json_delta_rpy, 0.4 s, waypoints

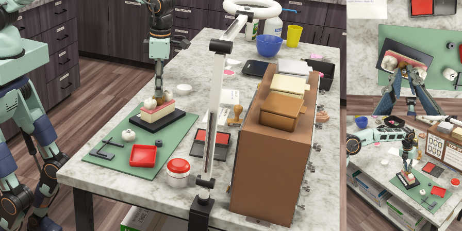R 660 10 117, 2 0 -100, 37 -93 1, 16. Base. Camera 1164 -1109 701, -33 81 -48, 92 40 5

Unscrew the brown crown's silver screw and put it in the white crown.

{"arm": {"position": {"x": -0.2, "y": -0.5, "z": 3.1}, "rotation": {"roll": 0.3, "pitch": -0.3, "yaw": 0.0}, "grip": 0.00}, "base": {"forward": -0.2, "left": 0.1, "turn_left": 0.0}}
